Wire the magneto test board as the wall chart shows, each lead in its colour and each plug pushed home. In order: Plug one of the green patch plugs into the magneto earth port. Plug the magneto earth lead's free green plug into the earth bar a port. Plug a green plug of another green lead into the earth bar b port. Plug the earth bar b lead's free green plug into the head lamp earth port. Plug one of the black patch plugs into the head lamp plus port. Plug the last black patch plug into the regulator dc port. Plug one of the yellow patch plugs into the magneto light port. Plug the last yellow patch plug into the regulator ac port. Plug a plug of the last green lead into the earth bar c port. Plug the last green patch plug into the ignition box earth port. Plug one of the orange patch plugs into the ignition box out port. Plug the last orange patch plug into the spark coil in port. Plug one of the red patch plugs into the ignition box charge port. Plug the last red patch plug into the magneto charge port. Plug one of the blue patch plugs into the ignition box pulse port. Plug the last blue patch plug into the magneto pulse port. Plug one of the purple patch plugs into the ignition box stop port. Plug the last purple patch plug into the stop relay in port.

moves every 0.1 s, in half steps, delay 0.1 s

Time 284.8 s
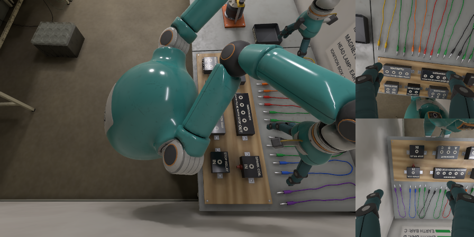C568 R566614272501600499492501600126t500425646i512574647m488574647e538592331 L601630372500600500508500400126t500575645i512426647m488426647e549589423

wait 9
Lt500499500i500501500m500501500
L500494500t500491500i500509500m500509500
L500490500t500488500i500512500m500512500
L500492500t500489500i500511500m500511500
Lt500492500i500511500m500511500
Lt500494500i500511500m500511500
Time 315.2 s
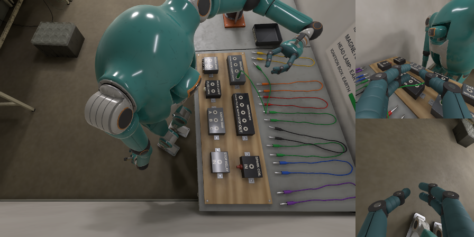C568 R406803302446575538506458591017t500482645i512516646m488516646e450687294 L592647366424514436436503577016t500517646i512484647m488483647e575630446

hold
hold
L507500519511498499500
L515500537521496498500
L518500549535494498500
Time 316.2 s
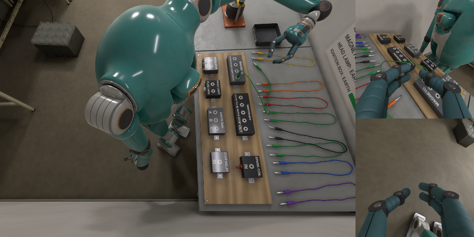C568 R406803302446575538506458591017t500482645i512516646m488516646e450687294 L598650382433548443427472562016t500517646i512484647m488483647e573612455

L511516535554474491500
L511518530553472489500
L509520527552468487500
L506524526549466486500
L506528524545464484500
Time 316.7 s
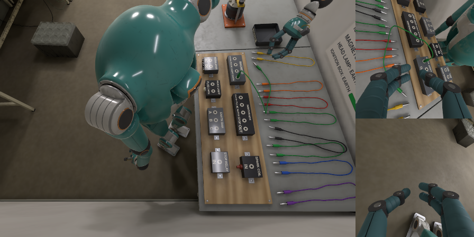C568 R406803302446575538506458591017t500482645i512516646m488516646e450687294 L601655390451576458413458526016t500517646i512484647m488483647e570601459

L506532521545462482500
L506536520542460481500
L505540518538460478500
L503544514536460477500
L504550512532460475500
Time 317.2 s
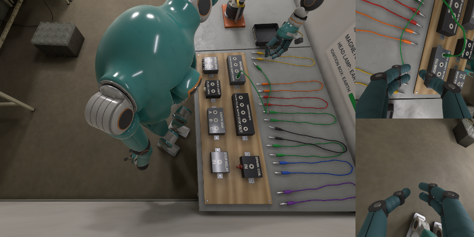C568 R406803302446575538506458591017t500482645i512516646m488516646e450687294 L604666397480596483406476474016t500517646i512484647m488483647e566593461

L502554508527464477500
L501554506521470480500
L500552504513480486500
L499546503505490493500e508518494
L501528502
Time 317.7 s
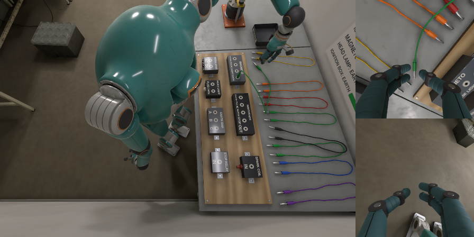C568 R406803302446575538506458591017t500482645i512516646m488516646e450687294 L604681399499600499415499447016t500517646i512484647m488483647e568598460

L500508500
hold
L500500500
L500504500
L498528501502500499500
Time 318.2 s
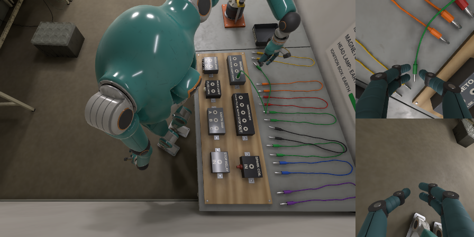C568 R406803302446575538506458591017t500482645i512516646m488516646e450687294 L604683399500600499415500447016t500517646i512484647m488483647e568599460

L496552502
L496550502
L500534500t500496500i500504500m500504500
L500524500t500495500i500505500m500505500
L500518500t500495500i500505500m500505500
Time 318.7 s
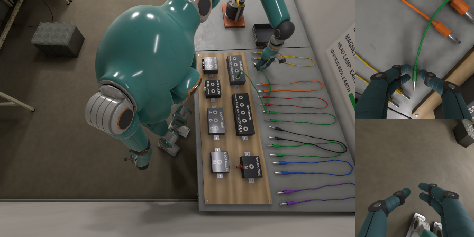C568 R406803302446575538506458591017t500482645i512516646m488516646e450687294 L604693399500600500415500447013t500515645i512485647m488485647e569605459

L501514502t500495500i500505500m500505500
Lt500501500i500505500m500501500
Lt500501500i500502500
Lt500491496i500506497m500508497
Lt500481492i500513494m500514494
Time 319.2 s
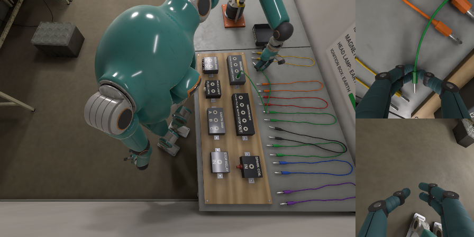C568 R406803302446575538506458591017t500482645i512516646m488516646e450687294 L604693399500600500415500447008t500515645i512490647m488488647e569605459

Lt500474487i500518491m500519491
hold
Lt500477488
Lt500479489i500516492m500517492
L502506504t500481491i500514494m500515494
L502500504t500483492i500512494m500514494
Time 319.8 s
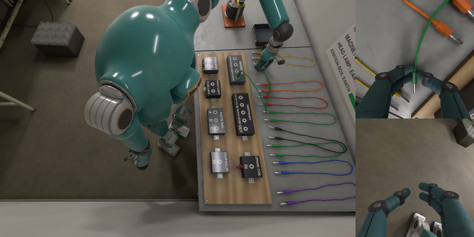C568 R406803302446575538506458591017t500482645i512516646m488516646e450687294 L604694399500600500415500447004t500511644i512491646m488489646e569605459

L501488502t500484493i500511495m500513495
L500470500t500485493m500512495
L495448496t500486494i500510496
L492430493498502501500m500511496
L486416487495510507500
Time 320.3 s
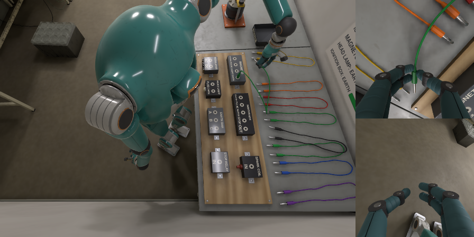C568 R406803302446575538506458591017t500482645i512516646m488516646e450687294 L603685399500600500415500447005t500511644i512491646m488489646e569602460

L479410477489518514500t500487495i500510496
L471412470482524518500
L465422466477528521500
L461430459473530523500t500487494
L459440456471532522500
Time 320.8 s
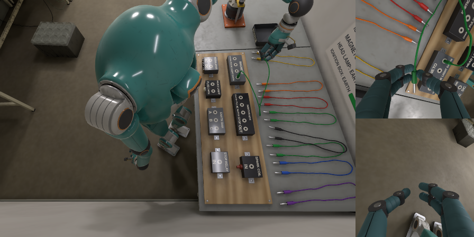C568 R406803302446575538506458591017t500482645i512516646m488516646e450687294 L596662391485598487408481467005t500511645i512490646m488488647e565590461

L457452455468532521500
L454460454468532521500
L452468450465532520500
L449474448462532517500
L449480448459530516500
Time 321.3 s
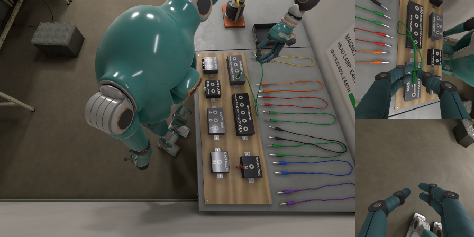C568 R406803302446575538506458591017t500482645i512516646m488516646e450687294 L581649377458584465409459509005t500511645i512490646m488488647e566591461

L449484448456528516500e509522495
L449492448455526514500
L448498446454524512500
L447504444454522512500
L445508445454522510500
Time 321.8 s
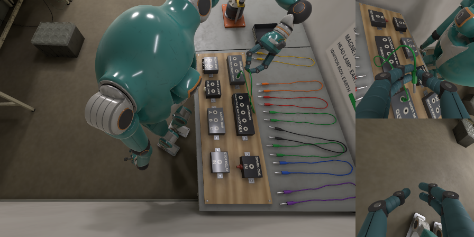C568 R406803302446575538506458591017t500482645i512516646m488516646e450687294 L568647363440561449420459544005t500511645i512490646m488488647e568598460

L445514445453518508500
L445518445453516508500
L444526443450514508500
L445532445452510507500e495602473
Re501500502 L446540447454508506500
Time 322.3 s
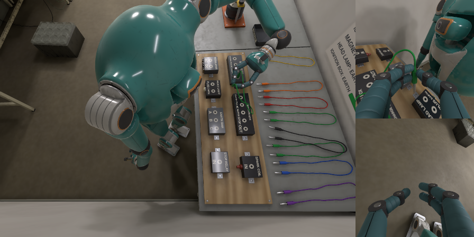C568 R406803302446575538506458591017t500482645i512516646m488516646e451687294 L551651346427526438433482572005t500511645i512490646m488488647e570627454

L449546449457506504500
L455550456463504503500
L464550465472502503500
L474542475483500502500
L479536481493500499500
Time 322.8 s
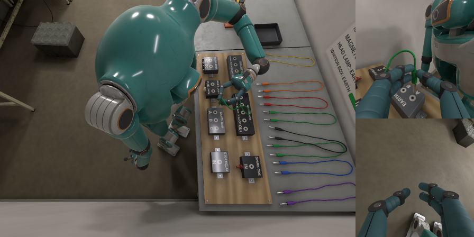C568 R406803302446575538506458591017t500482645i512516646m488516646e450687294 L540662336424505435435502576005t500511645i512490646m488488647e565648446

L490520489
L498506496500500500500
hold
hold
hold
L504512503
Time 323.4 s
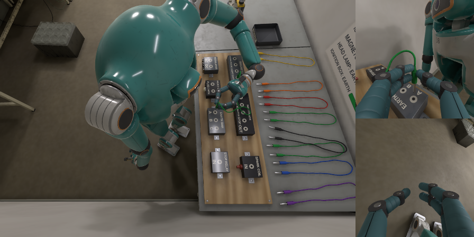C568 R406803302446575538506458591017t500482645i512516646m488516646e450687294 L538666334424504435435504576005t500511645i512490646m488488647e563653444

L509524504499500498500
L503526501
L495520496
L493514495
L495512496
